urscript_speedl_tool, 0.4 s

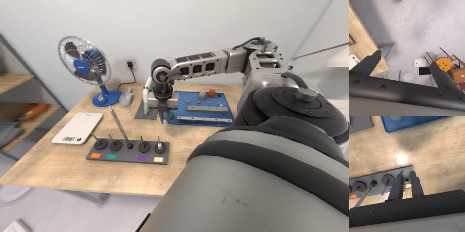R -40 365 348, 0 100 0, 100 0 -7, 17. L -510 126 -139, 0 100 0, -63 0 -78, 110. Base. Head -51 45. Camera 523, 0 71 71, 100 0 0

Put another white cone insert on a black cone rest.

speedl(in_tool([-0.128, -0.185, 0.004, 0.00, 0.00, 0.00]), a=5) # right
rq_move(254) # right
speedl(in_tool([0.000, 0.000, 0.000, 0.00, 0.00, 0.00]), a=5) # left
rq_move(0) # left
set_base([0.000, 0.000, 0.000])
set_head([0.00, 0.00])
